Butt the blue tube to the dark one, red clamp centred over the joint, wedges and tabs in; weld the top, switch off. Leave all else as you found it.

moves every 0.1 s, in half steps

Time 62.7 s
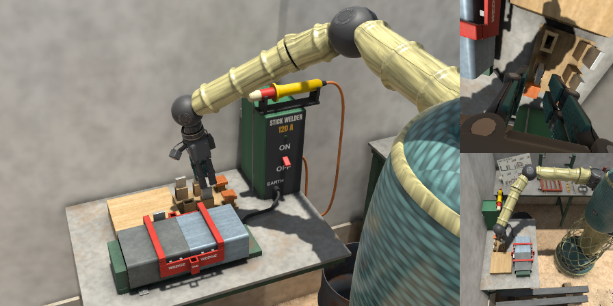C533 R478727571516599505465501594034e569607542

hold
R498500499
hold
R501502498
R501512498
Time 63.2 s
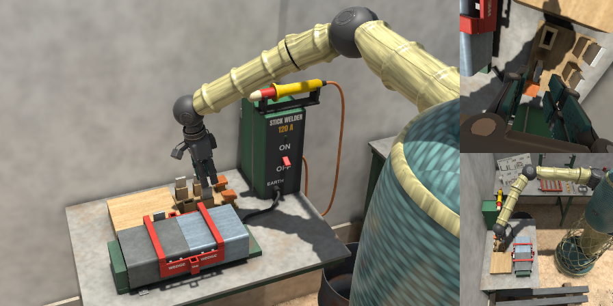C533 R479727571516599505465501594034e569608542

R500526500
R500538500
R498542499
R498534499
R499520497
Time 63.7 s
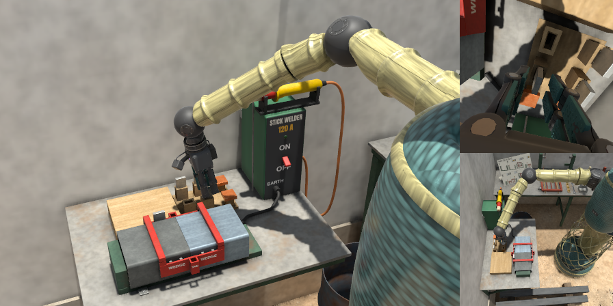C533 R479737571517598505465501594034e566613541

R498506499e502510501
hold
hold
R501500498500500500466
hold
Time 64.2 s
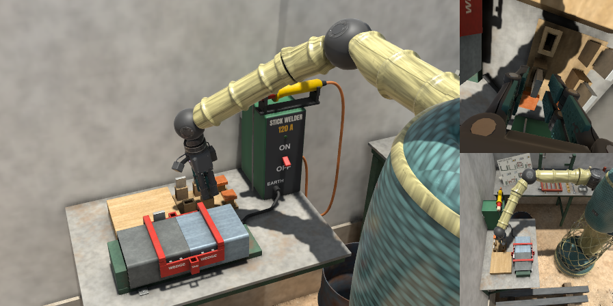C533 R479738571516599505465501594031e566614541

hold
R500498500
hold
hold
R498496499
R498484499
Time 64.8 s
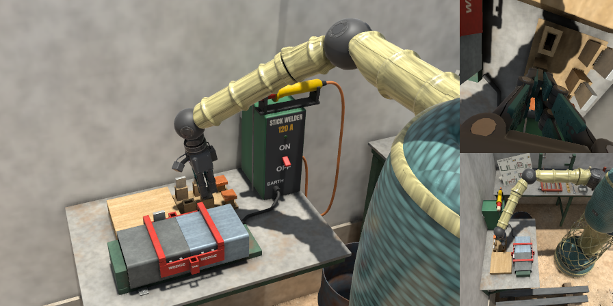C533 R479737571516599505465501594009e566614541

R499466497
R499444497
R499426494e517454503
R496416481e519450503
R494412468e518448502
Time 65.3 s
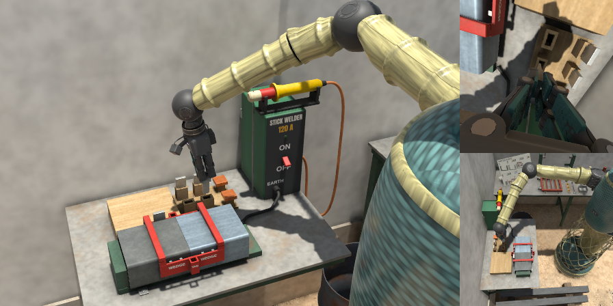C533 R478720569516599506465500594009e570604542

R489416453e514444497
R486426439e506448494
R482452420e494460491
R479476406e483474489
R477492398e475480487
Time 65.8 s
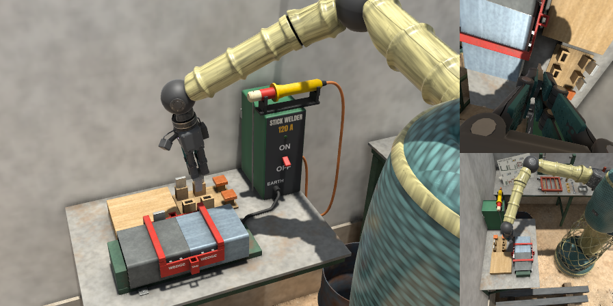C533 R474706548516598506465500594009e570591540

R474498394500498500500e467482484
R475498392e464482482
R476498391e464486482
R475498392e460494482
R475500392e457490478
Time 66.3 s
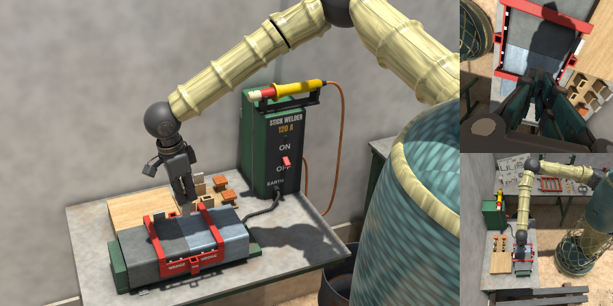C533 R467706519516598506464500593009e561587535

R477500394e452492475
R478502396e452496475
R481514417
R487528442
R493530470
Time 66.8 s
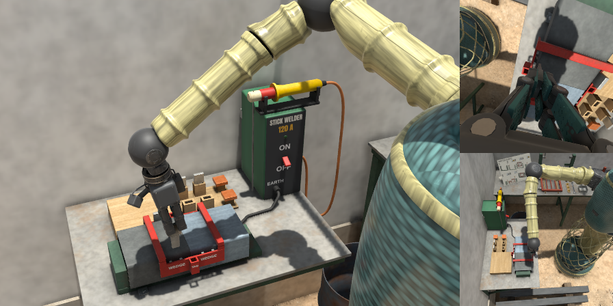C533 R463710497517598506464500593009e548587529

R499526487
R500514496
hold
hold
hold
R500502500
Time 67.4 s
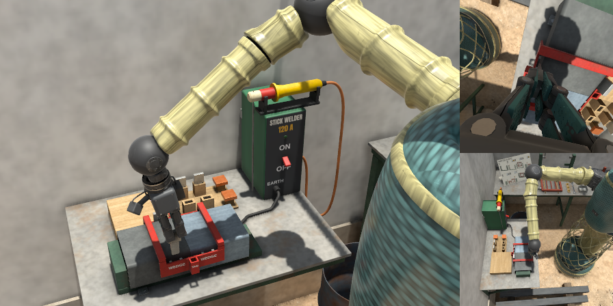C533 R463713496516598506464500593009e546588528

R499506502
R499508502
R500510500e501510503
R501510498e501510503
R501510498e499510502
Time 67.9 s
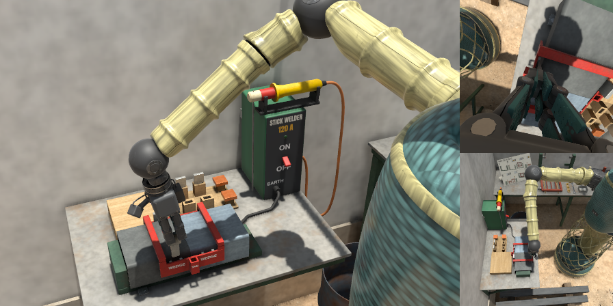C533 R463716496516598506464500593009e546590528

R500510500
R500510500
R498508499
R498508499
R500510500
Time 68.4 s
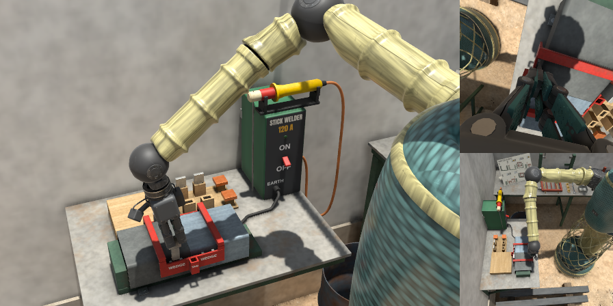C533 R462719496516598506464500593009e545592528

R501510498
R501510498
R501510498
R500510500
R500510500
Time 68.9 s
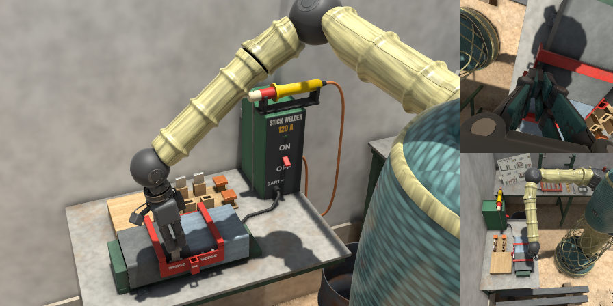C533 R462722496516599506464500593009e544594528

R501510498
R501510498
R500508500
R500508500
R500510500e501512503
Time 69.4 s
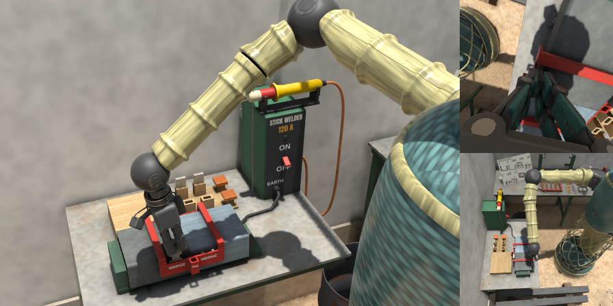C533 R462725496516598506464500593009e543596528

R500510500
R500510500
R500510500
R501510498
R501510498
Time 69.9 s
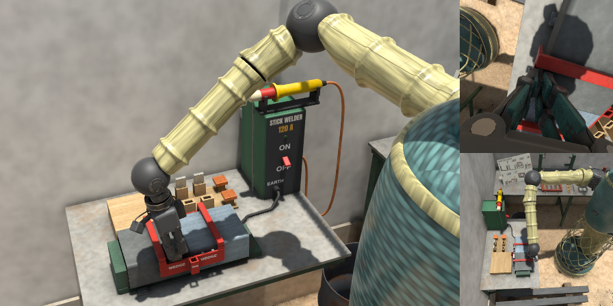C533 R462728496516598506464500593009e543598528

R500508500
hold
hold
R500502500500500500513
hold
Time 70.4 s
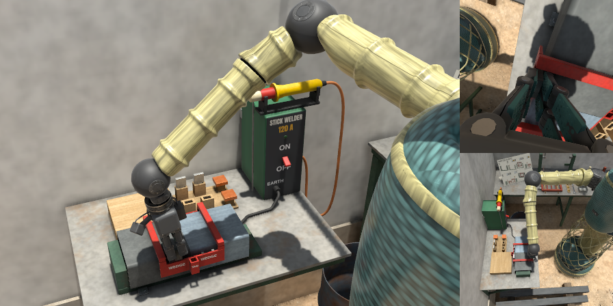C533 R462728496516599506464501593016e542599528

hold
hold
R500500500
R500488500
R502472501
